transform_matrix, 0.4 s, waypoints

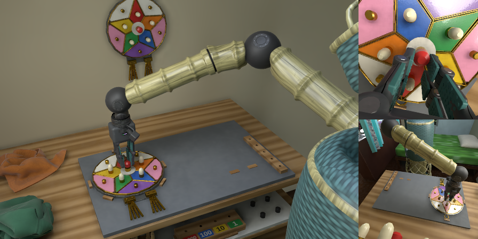R 798 202 854, -1 1 -100, 16 99 1, 23. Camera -221 667 1626, 72 -49 -49, -58 -81 -3
matrix: -0.987 0.160 -0.007 0.798 0.160 0.987 0.007 0.202 0.008 0.006 -1.000 0.854; gripper: 0.023

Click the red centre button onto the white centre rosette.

matrix: -0.987 0.160 -0.005 0.798 0.160 0.987 0.006 0.202 0.006 0.005 -1.000 0.846; gripper: 0.000
